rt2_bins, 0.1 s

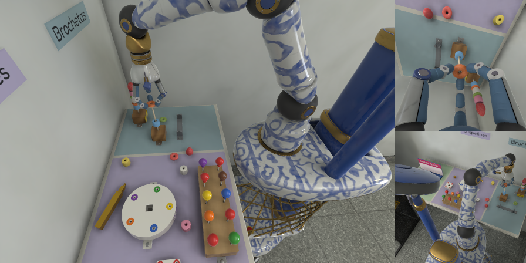R 529 -95 182, 1 0 -100, 96 -29 1, 28, tips 0 -22 146, 20 11 147, -18 10 146. Base. Camera 398 449 576, -5 -70 -71, -100 6 0

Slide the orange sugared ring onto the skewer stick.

0 127 127 117 128 128 128 232 128 128 128 128 128 128 128 127 127 128 128 128
